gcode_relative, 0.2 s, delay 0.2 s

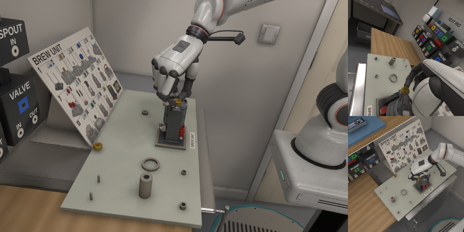R 551 88 1010, 0 0 -100, 55 83 0, 7, tips 22 46 154, 29 84 156, 9 63 99, -14 59 88, -31 57 79. Base. Camera 497 716 1342, 7 -86 -51, -98 -15 12

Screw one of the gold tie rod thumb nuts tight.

G91 G1 X0.0 Y0.0 Z0.0 A0.0 B0.0 C0.0 S14.2
M100 (thumb) -0.5 -4.7 0.0
M100 (index) 0.0 4.5 0.1
